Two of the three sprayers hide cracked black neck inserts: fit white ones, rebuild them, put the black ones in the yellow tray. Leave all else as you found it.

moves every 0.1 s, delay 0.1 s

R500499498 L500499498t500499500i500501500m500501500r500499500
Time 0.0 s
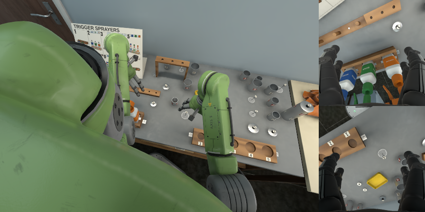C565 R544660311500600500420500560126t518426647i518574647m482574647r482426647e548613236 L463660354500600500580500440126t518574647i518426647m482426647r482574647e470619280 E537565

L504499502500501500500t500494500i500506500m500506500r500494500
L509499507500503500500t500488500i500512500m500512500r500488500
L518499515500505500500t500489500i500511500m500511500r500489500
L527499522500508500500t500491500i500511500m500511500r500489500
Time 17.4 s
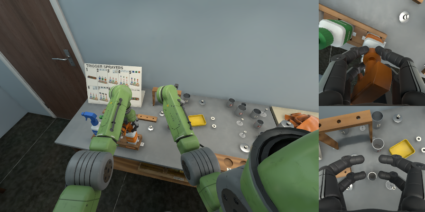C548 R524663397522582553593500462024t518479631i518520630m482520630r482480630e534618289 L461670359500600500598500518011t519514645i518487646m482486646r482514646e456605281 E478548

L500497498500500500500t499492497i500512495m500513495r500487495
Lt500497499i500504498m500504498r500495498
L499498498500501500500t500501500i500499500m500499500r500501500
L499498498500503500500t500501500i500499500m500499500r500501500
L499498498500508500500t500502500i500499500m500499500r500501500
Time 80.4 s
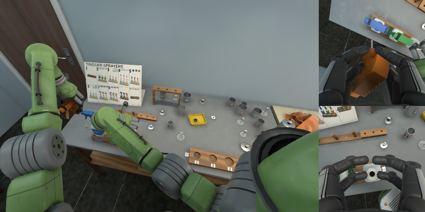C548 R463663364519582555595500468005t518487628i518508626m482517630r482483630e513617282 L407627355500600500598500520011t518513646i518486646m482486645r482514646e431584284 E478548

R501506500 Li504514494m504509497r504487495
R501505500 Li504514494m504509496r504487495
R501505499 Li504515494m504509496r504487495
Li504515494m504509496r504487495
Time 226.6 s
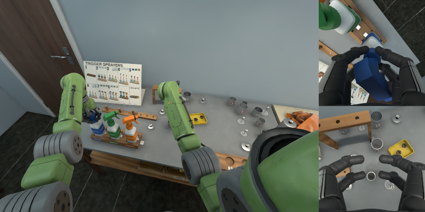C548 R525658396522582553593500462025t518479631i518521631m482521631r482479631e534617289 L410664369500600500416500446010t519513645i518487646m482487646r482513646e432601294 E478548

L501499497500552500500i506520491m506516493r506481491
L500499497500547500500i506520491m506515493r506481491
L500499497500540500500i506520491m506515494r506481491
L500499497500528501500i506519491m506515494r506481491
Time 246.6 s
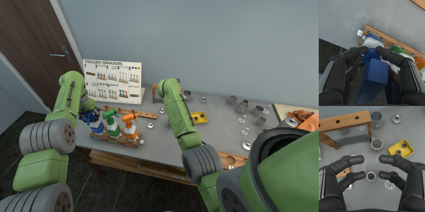C548 R525654396522582553593500462025t518479631i518521631m482521631r482479631e534614289 L410662369500600500599500514013t519514645i518485645m482486645r482513645e431588295 E478548

L501498498501552500500t499491497i500514495m500514495r500485494
L501498498501553500500t499490495i500516493m500516493r500483492
L501498498500553500500r500484493
L501498498500553500500
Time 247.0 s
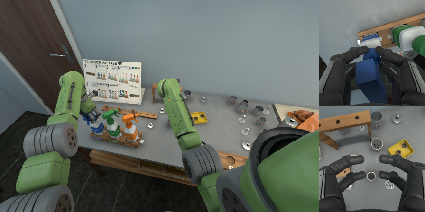C548 R525654396522582553593500462025t518479631i518521631m482521631r482479631e534614290 L410662369500600500583500444012t519514645i518485645m482486645r482513645e432592294 E478548

L501498498500553500500
L501498498500552500500
L501498498500552500500
L501498498500553500500
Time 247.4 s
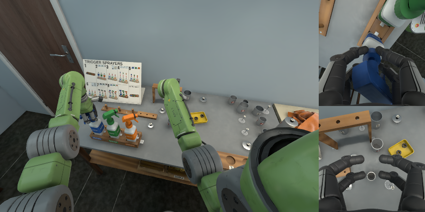C548 R525654396522582553593500462025t518479631i518521631m482521631r482479631e534614289 L410662369500600500522500402012t519514645i518486645m482486645r482513645e432595294 E478548

L501498497500553500500
L501498497500553500500
L501498497500553500500
L501498497500552500500
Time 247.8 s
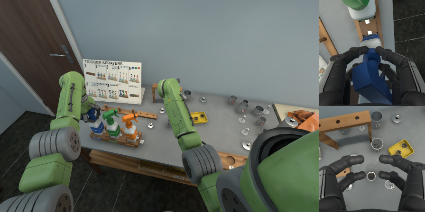C548 R525654396522582553593500462025t518479631i518521631m482521631r482479631e535614289 L410662369500600500449500414012t519514645i518486645m482486645r482513645e432597294 E478548

L501498497500552500500
L501498497500553500500
L501498497500553500500
L501498497500552500500
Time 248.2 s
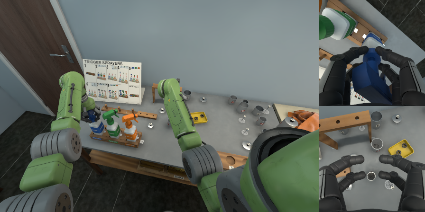C548 R525654396522582553593500462025t518479631i518521631m482521631r482479631e534614289 L410662369500600500407500462012t519514645i518486645m482486645r482513645e432599294 E478548

L501498497500547500500
L501498497500540501500
L501498497500529501500
L501498497500519500500
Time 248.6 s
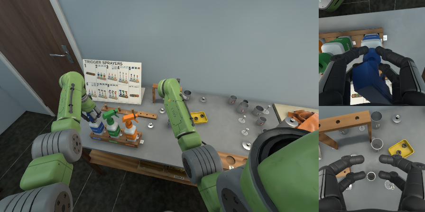C548 R525654396522582553593500462025t518479631i518521631m482521631r482479631e535614289 L410663369500600500407500537012t519514645i518486645m482486645r482513645e432600294 E478548

L501498497500509500500
L500498497500503500500
hold
hold
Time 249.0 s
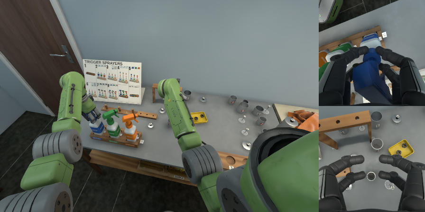C548 R525654396522582553593500462025t518479631i518521631m482521631r482479631e534614289 L410663369500600500415500552012t519514645i518486645m482486645r482513645e432600294 E478548

Lt500494498i500510496m500510496r500490496
Lt500498499i500503499m500503499r500497499
L501498497500499500500t500501500i500499500m500499500r500501500
L501498497500497500500t500501500i500499500m500499500
L500499497500492500500t500501500i500498500m500499500r500501500
